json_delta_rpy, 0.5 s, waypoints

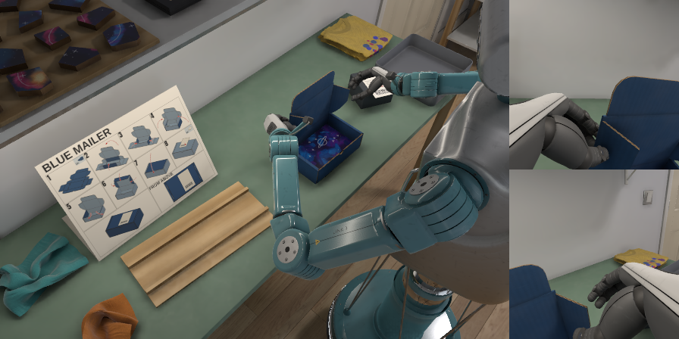R 454 -229 955, 60 43 -68, 60 -80 2, 42, tips 15 19 124, 21 75 125, 4 76 125. L 533 -8 927, -5 -79 -61, -100 6 0, 7, tips 14 -35 124, 21 -57 125, 4 -58 125. Base. Camera 36 785 1856, 39 -50 -77, -78 -63 1

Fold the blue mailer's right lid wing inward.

{"right": {"position": {"x": 19.8, "y": -9.0, "z": 2.5}, "rotation": {"roll": 1.6, "pitch": -1.7, "yaw": 25.2}, "thumb": {"thumb_x": 0.1, "thumb_y": -0.6, "thumb_z": -0.1}, "index": {"index_x": 0.0, "index_y": -0.3, "index_z": 0.0}, "middle": {"middle_x": 0.0, "middle_y": 0.4, "middle_z": 0.0}}, "left": {"position": {"x": 0.2, "y": -0.4, "z": -0.1}, "grip": 0.00, "thumb": {"thumb_x": 1.9, "thumb_y": -3.0, "thumb_z": -0.9}, "index": {"index_x": 0.0, "index_y": 3.0, "index_z": -1.0}, "middle": {"middle_x": 0.1, "middle_y": 1.2, "middle_z": -0.6}}, "base": {"forward": -0.2, "left": 0.0, "turn_left": 0.0}}
